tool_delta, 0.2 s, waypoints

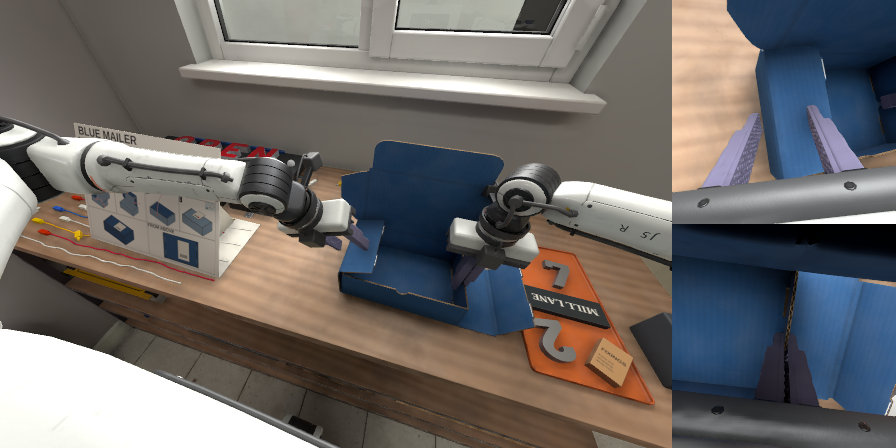R 273 460 270, 0 100 1, 95 0 -32, 2. L 32 399 331, 48 82 30, 87 -39 -31, 55. Base. Camera 1274, 0 71 70, 100 0 0

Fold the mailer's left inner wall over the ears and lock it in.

R499500507500499502498 L489507522500500500496 B500500501
